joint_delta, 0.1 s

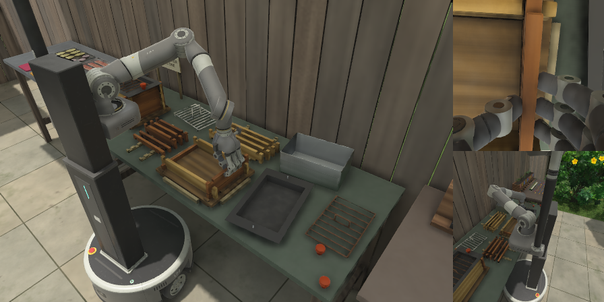R joints 21 73 -69 109 60 74 -49, 226 -503 120, -1 -5 -100, -11 -99 5, 9, tips 0 -17 175, 30 16 178, 0 15 178, -30 15 178. Torso joints 825. Base. Camera -643 -1164 1016, 64 49 -59, 58 -81 -4

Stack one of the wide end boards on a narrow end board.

R500502502500503498500491t500507497i500495498m500495498r500495498 B500500500
